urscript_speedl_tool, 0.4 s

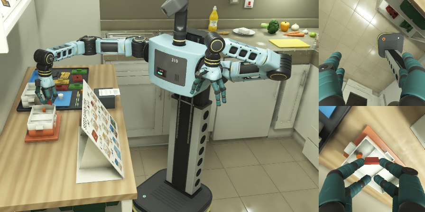R -517 784 1413, -6 100 -4, 82 3 -57, 25, tips 19 -21 131, 19 21 131, -19 11 128, -19 -9 128. L 221 602 1175, 0 100 0, -71 0 70, 112, tips 19 66 131, 19 -66 131, -19 -66 131, -19 66 131. Base. Camera 927, 2 49 87, 100 -4 0

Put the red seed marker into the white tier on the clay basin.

speedl(in_tool([0.003, 0.081, 0.022, 0.08, -0.09, 1.32]), a=5) # right
rq_move(231) # right
set_thumb([0.000, 0.000, 0.000]) # right
set_index([0.000, 0.000, 0.000]) # right
set_middle([0.000, 0.000, 0.000]) # right
set_ring([0.000, 0.000, 0.000]) # right
speedl(in_tool([0.000, 0.000, 0.000, 0.00, 0.00, 0.00]), a=5) # left
rq_move(0) # left
set_thumb([0.000, 0.000, 0.000]) # left
set_index([0.000, 0.000, 0.000]) # left
set_middle([0.000, 0.000, 0.000]) # left
set_ring([0.000, 0.000, 0.000]) # left
set_base([0.000, 0.000, 0.000])
